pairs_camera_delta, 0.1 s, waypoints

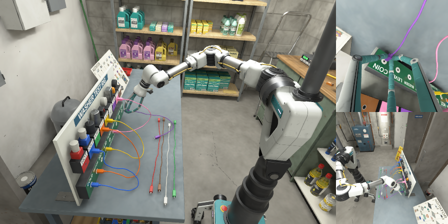R -249 -5 1210, -54 72 43, 13 57 -81, 5, tips 0 -20 197, 2 1 200, -5 0 201. Base. Camera 783, 6 -82 -57

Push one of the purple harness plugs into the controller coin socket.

position x=-12 y=-1 z=+0 rotation rx=+0.1 ry=-1.2 rz=-1.1 grip=+45 thumb thumb_x=+0 thumb_y=+25 thumb_z=-8 index index_x=-39 index_y=-23 index_z=-25 middle middle_x=+43 middle_y=-22 middle_z=-27 | base forward=+0 left=+0 turn_left=+0.0
